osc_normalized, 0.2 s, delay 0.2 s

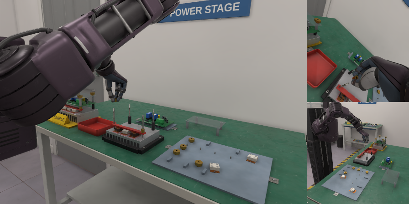R 446 46 157, 0 0 -100, 100 2 0, 5, tips 13 31 104, 20 49 105, 6 49 105, -8 35 49, -18 34 44. Base. Camera -59 -476 324, 80 55 -24, 57 -82 2

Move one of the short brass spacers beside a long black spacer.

[0.149, -0.017, -0.036, 0.000, 0.000, 0.000, 1.00, 0.000, 0.000, 0.000, 0.000, 0.000, 0.000, 0.000, 0.000, 0.000, 0.000, 0.000, 0.000, 0.000, 0.000, 0.000, 0.000, 0.000, 0.000]
